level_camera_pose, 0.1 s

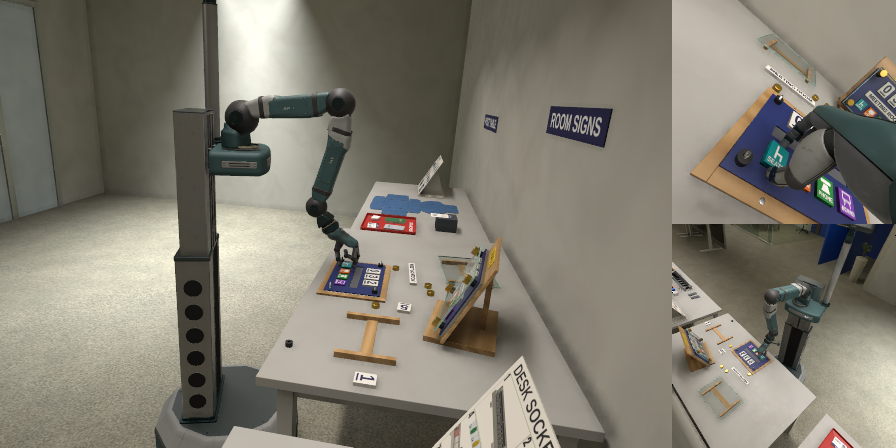R 69 579 1490, 2 100 6, 97 0 -26, 19, tips 14 23 124, 15 70 125, 6 44 67. Base. Camera 606, 1 28 96, 100 -5 0
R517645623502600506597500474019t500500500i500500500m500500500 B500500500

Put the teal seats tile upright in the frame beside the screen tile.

R517645622500600507596502473004t502504499i500495499
